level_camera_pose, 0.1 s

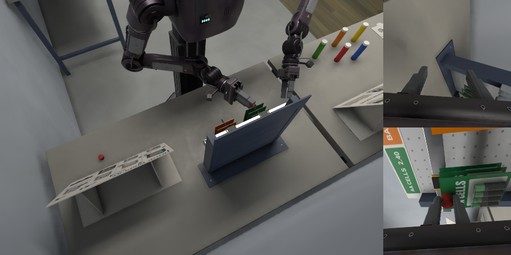R 229 823 503, 70 -8 -71, 4 100 -8, 21. L 414 912 601, -8 55 -83, -4 -83 -55, 70. Base. Camera 1828, 0 90 44, 100 0 0
R557706376570492429504600492021 L604728400492555417496417445070 B500500500

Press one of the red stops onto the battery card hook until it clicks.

R559705373569492428503600492011
